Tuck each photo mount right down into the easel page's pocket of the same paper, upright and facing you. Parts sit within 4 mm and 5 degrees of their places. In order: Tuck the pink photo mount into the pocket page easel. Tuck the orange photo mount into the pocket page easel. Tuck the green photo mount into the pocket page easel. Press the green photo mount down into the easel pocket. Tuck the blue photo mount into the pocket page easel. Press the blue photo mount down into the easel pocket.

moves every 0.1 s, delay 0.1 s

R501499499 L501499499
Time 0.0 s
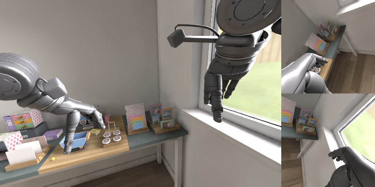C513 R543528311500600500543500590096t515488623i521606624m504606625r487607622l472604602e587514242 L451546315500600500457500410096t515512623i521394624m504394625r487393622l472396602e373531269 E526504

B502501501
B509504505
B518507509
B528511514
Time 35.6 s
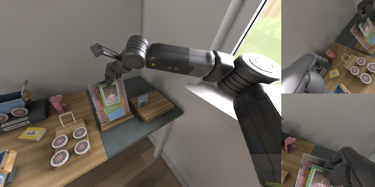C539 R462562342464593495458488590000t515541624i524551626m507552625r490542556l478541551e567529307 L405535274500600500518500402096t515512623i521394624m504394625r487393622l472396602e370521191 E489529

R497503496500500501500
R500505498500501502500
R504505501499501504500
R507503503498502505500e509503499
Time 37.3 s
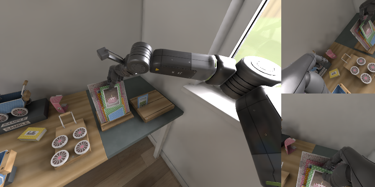C539 R463565342458591493461489591002t515537624i523553627m506553625r490542556l478541551e571531306 L405535274500600500518500402096t515512623i521394624m504394625r487393622l472396602e370521191 E489529

R499478499t500491500i500515498m500511500r500498506l500499504
R499476500t500495500i500507498m500509500r500499505
R500484500m500502501l501499506
Ri500497500m500499500r500500502
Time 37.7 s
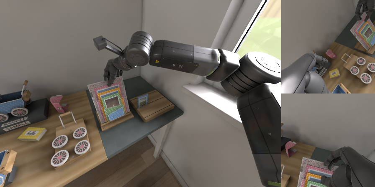C539 R462557342458591494461488591024t515528624i524568625m506566625r490540561l478540554e569528306 L405535274500600500518500402096t515512623i521394624m504394625r487393622l472396602e370521191 E489529

R501498499r500500502l501499504
Rr500500502
Rr500500502
R507499500501500499500r500500502
R518500503502499497500
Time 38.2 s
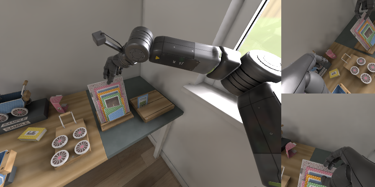C539 R462556342458591494461488591022t515528624i524565625m506566625r490540564l479539559e569527306 L405535274500600500518500402096t515512623i521394624m504394625r487393622l472396602e370521191 E489529

R531504508503499494500
R542510512504498491500
R546515514505497490500
R546519516505497490500
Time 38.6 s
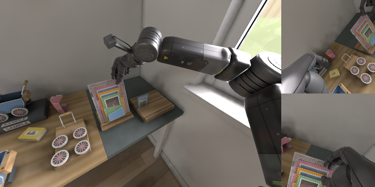C539 R473558345465594497458488590022t515528624i524565625m506565625r490540566l479539559e576528304 L405535274500600500518500402096t515512623i521394624m504394625r487393622l472396602e370521191 E489529

R545523516505498490500
R542525514504498490500e524509492
R540529513504497490500e521508492
R536533512505497489500
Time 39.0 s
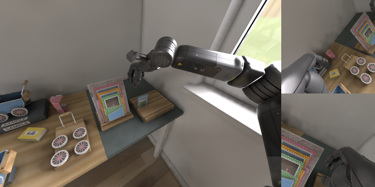C539 R491567352479598502454488588022t515528624i524565625m506565625r490540566l479539559e587532301 L405535274500600500518500402096t515512623i521394624m504394625r487393622l472396602e370521191 E489529

R528536509505497489500
R516536504504498491500
R507532501503499495500
R502528499502500498500
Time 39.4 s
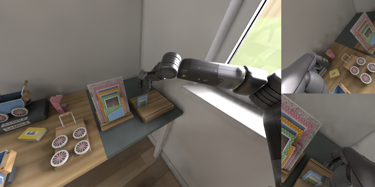C539 R503582356493599507448490585022t515528624i524565625m506565625r490540566l479539559e591537300 L405535274500600500518500402096t515512623i521394624m504394625r487393622l472396602e369521191 E489529

R502520498
R501509498
R501501499
hold
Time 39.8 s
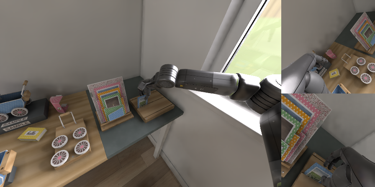C539 R503590356495599509448489585022t515528624i524565625m506565625r490540566l479539559e592541300 L405535274500600500518500402096t515512623i521394624m504394625r487393622l472396602e370521191 E489529

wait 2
Rt500503500i500498500m500498500
Rt500505500i500496500m500495500
Rt500505500i500496500
Rt500505500i500495500m500495500
Rt500505500i500495500m500495500
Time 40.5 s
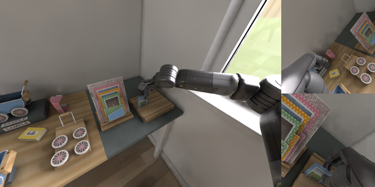C539 R503590356495599509448489585015t515532624i524562625m506562625r490540566l479539559e592541300 L405535274500600500518500402096t515512623i521394624m504394625r487393622l472396602e370521191 E489529

Rt500504500i500495500m500495500
Rt500505500i500495500m500495500
Rt500505500i500495500m500495500
Rt500505500i500495500m500495500
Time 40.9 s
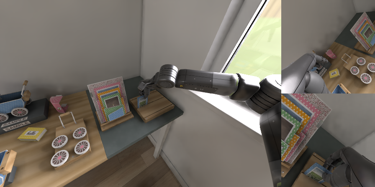C539 R503590356495599509448489585004t515537625i524557625m506556625r490540566l479539559e592541300 L405535274500600500518500402096t515512623i521394624m504394625r487393622l472396602e370521191 E489529

Rt500502499i500499500m500499500
Rt502518492i498493496m499493495r500501499l500500499
Rt504534481i496485492m498485490r500500497l501500497
R500498500t507543473i495480489m498480487
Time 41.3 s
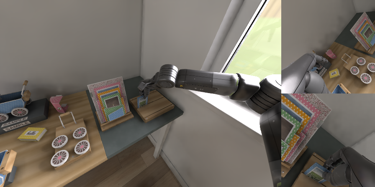C539 R503590356495599509448489585000t515540624i524553625m506553625r490540566l479539559e592541300 L405535274500600500518500402096t515512623i521394624m504394625r487393622l472396602e370521191 E489529

R500488500r500500497
R500478501r500500497l501500497
R500471501i495480489m498480487
R500475499r500500497
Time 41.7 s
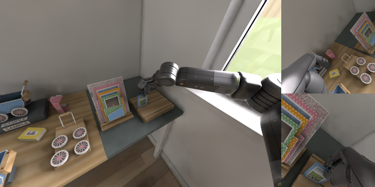C539 R503586356494599509448489585000t515542623i523553624m506553624r490540562l479539556e592539300 L405535274500600500518500402096t515512623i521394624m504394625r487393622l472396602e370521191 E489529

R500483499t507540475r500501497l500500498
hold
hold
Rr500501498l500501499
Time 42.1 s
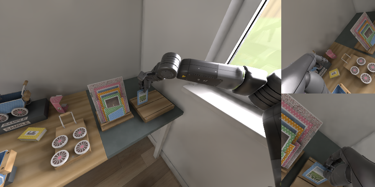C539 R503580356495599509448489585000t515542623i524552624m506553624r490541559l479539553e591536300 L405535274500600500518500402096t515512623i521394624m504394625r487393622l472396602e370521191 E489529

hold
R498493497
R493482492500499501500
R484474484r499501499l500501499e490484501
R473474475501498501500e485482503
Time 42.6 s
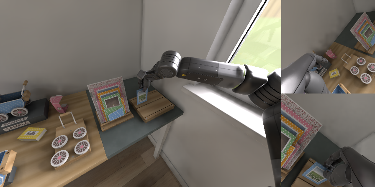C539 R502577355494599509448489585000t515542623i524552624m506553624r490541557l479540552e591535300 L405535274500600500518500402096t515512623i521394624m504394625r487393622l472396602e370521191 E489529

R464478468e477481505
R460483465e474482506
R458489465500499501500e471485507
R457493466500498502500e468487507
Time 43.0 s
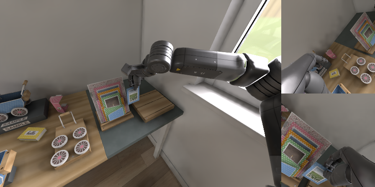C539 R489568344493599510447488584000t515542623i524552624m506553624r490542556l478541551e583527301 L405535274500600500518500402096t515512623i521394624m504394625r487393622l472396602e370521191 E489529

R459498472
R465502482501498501500
R473508493501498501500
R484510505
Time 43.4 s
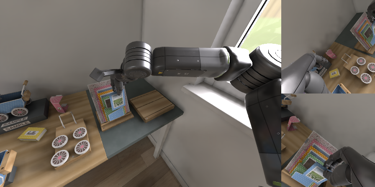C539 R472567333491599510445487582000t515542623i524552624m506553624r490542556l478541551e570524304 L405535274500600500518500402096t515512623i521394624m504394625r487393622l472396602e370521191 E489529

R490508512
R492505515
R493502512501500500500
hold
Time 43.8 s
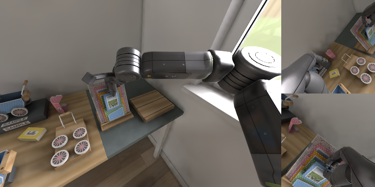C539 R466571336491599510444486582000t515542623i524553624m506553624r490542556l478541551e564526306 L405535274500600500518500402096t515512623i521394624m504394625r487393622l472396602e370520191 E489529

hold
hold
Rt506539476i494479489r500501499l500501500
hold
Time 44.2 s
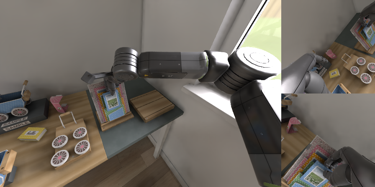C539 R465571338491599511444486582000t515542623i524553625m506553625r490542556l478541551e563526307 L405535274500600500518500402096t515512623i521394624m504394625r487393622l472396602e370521191 E489529

R502502499503501502500
R503504498504502503500
R503506497504502502500
R503505497502502501500
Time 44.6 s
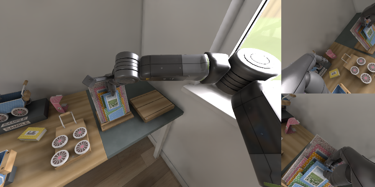C539 R465572338489598514446482582000t515543623i524553625m506553625r490543556l478542551e564527307 L405535274500600500518500402096t515512623i521394624m504394625r487393622l472396602e370521191 E489529

R504504499
R505503501
R502502501502500498500
R497503499503499495500i494478488m498479486
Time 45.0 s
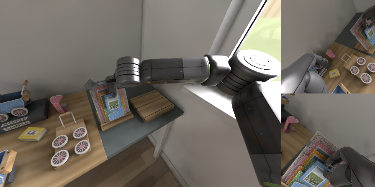C539 R466574338489598515447481583000t515543623i524553625m506553625r490543556l478542551e565528307 L405535274500600500518500402096t515512623i521394624m504394625r487393622l472396602e370521191 E489529

R494502496505497493500
R493502494505497492500
R496501496504498495500
hold
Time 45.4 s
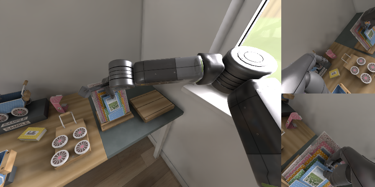C539 R464576337498598521443482580000t515543623i524553625m506553625r490543556l478542551e560526307 L405535274500600500518500402096t515512623i521394624m504394625r487393622l472396602e370521191 E489529

hold
R501500499500500500500t504530484i496483492m498483490
R500500498t501511496i498494498m499494497
Rt500499500i502500500m500501500
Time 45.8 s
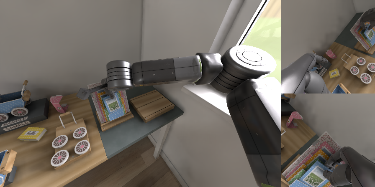C539 R464576336499598521442482580000t515543623i519554625m507553625r490543556l478542551e559525307 L405535274500600500518500402096t515512623i521394624m504394625r487393622l472396602e370520191 E489529

Rt501499500i505501500
R501497499t500498500i502502500m500502500
R501494499t500499500i501502500m500502500
R501489500t500495500i501506500m500507500r500499501l500499501
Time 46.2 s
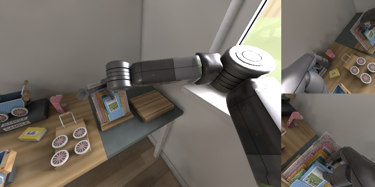C539 R464576336499598521442482579001t515539624i524556625m506555625r490543556l478542551e558525307 L405535274500600500518500402096t515512623i521394624m504394625r487393622l472396602e370521191 E489529

R501484501t500489500i500509500m500512499r500499502l500500503
R501478501t500490500m500512499r500498506l500499504
R502474500m500509500r500499504l501498506
R504468496m500501500r500497504
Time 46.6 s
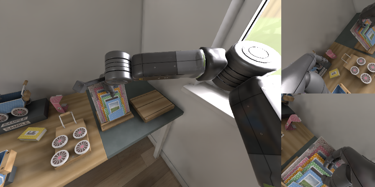C539 R464569337499598522442482579021t515530624i524564625m506567624r490541560l478541554e559523306 L405535274500600500518500402096t515512623i521394624m504394625r487393622l472396602e370521191 E489529

R507464491m500498501r500498503l501500502
R510462485t500499501r500499503l501500502
R513463479e511480488
R516467476m500499500r500500502e513480487
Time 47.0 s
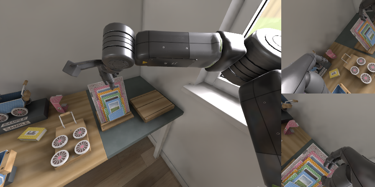C539 R467555333499598522442482579023t515528624i524565625m506566625r490539564l479540558e561517303 L405535274500600500518500402096t515512623i521394624m504394625r487393622l472396602e370521191 E489529

R516473475r500501502l500499501e514482487
R514480478e511488490
R511487484
R506493492
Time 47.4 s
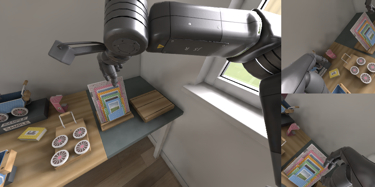C539 R472545324498598522442481579023t515528625i524565625m506566625r490540566l478539559e566510298 L405535274500600500518500402096t515512623i521394624m504394625r487393622l472396602e370520191 E489529

hold
hold
hold
hold
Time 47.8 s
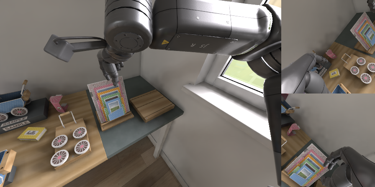C539 R473544322499598522442482579023t515528625i524565625m506566625r490540566l478539560e567509297 L405535274500600500518500402096t515512623i521394624m504394625r487393622l472396602e370520191 E489529

hold
hold
hold
hold
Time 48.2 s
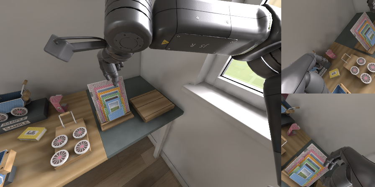C539 R473544322499598522442482579023t515528625i524565625m506566625r490540566l478539560e567509297 L405535274500600500518500402096t515512623i521394624m504394625r487393622l472396602e370520191 E489529

hold
hold
hold
hold
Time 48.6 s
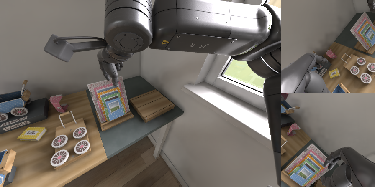C539 R473544322499598522442482579023t515528625i524565625m506566625r490540566l478539560e567509297 L405535274500600500518500402096t515512623i521394624m504394625r487393622l472396602e370520191 E489529

done
